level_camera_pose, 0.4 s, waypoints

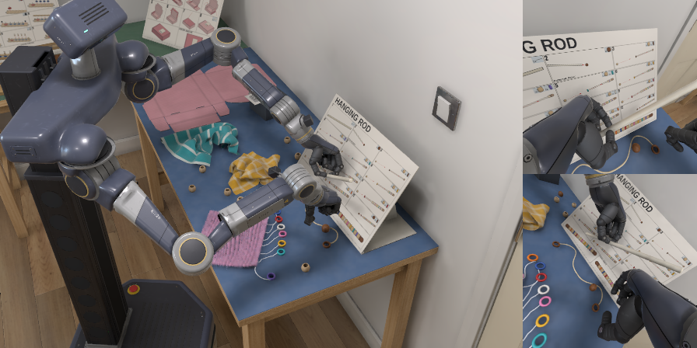R 132 1056 1107, -1 100 -1, 66 1 75, 20, tips 17 22 106, 17 71 108, 6 43 74, -10 41 66, -21 39 59. L 173 1039 1253, 6 80 -60, -95 -14 -29, 0, tips 16 -35 106, 19 -54 108, 6 -45 63, -10 -43 56, -22 -42 51. Base. Camera 1953, -1 63 78, 100 2 0
R533764527499600499566501575020t500500500i500500500m500500500r500500500l500500500 L543760563506580440405486471000t500500500i500500500m500500500r500500500l500500500 B500500500

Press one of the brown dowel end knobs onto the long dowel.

R539781539500600500560500580021 L540757567505559419403484482000t501488495i504515488m500500501
